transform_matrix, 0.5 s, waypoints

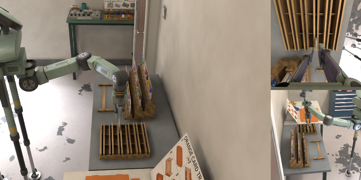R 716 -339 132, 0 0 -100, -99 17 0, 16. Base. Camera 439 -1566 1108, 24 81 -54, 97 -26 4
matrix: -0.169 -0.986 0.000 0.716 -0.986 0.169 0.003 -0.339 -0.003 0.000 -1.000 0.132; gripper: 0.016
base: 0.000 0.000 0.000

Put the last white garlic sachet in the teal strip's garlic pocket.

matrix: -0.170 -0.986 0.000 0.716 -0.986 0.170 0.002 -0.338 -0.002 0.000 -1.000 0.097; gripper: 0.000
